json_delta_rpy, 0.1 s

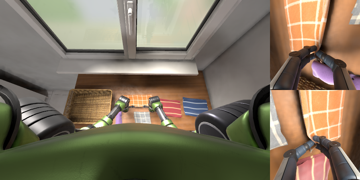R 316 -156 30, 37 -1 -93, 93 0 37, 0, tips 0 -10 145, 12 2 147, -12 3 147. L 316 89 30, 37 0 -93, -93 1 -37, 0, tips 0 10 145, 12 -3 147, -12 -2 146. Base. Head 0 69. Camera 87 0 1054, 36 0 -93, 0 -100 0

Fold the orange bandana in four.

{"right": {"position": {"x": -2.2, "y": 0.0, "z": 0.0}, "rotation": {"roll": 0.0, "pitch": 1.0, "yaw": 0.0}, "thumb": {"thumb_x": 0.0, "thumb_y": -6.0, "thumb_z": 3.8}, "index": {"index_x": 0.0, "index_y": 6.0, "index_z": 3.1}, "middle": {"middle_x": 0.0, "middle_y": 5.5, "middle_z": 2.5}}, "left": {"position": {"x": -2.2, "y": 0.0, "z": 0.0}, "rotation": {"roll": 0.0, "pitch": 1.0, "yaw": 0.0}, "thumb": {"thumb_x": 0.0, "thumb_y": 6.0, "thumb_z": 2.2}, "index": {"index_x": 0.0, "index_y": -5.8, "index_z": 1.8}, "middle": {"middle_x": 0.0, "middle_y": -6.0, "middle_z": 2.3}}}
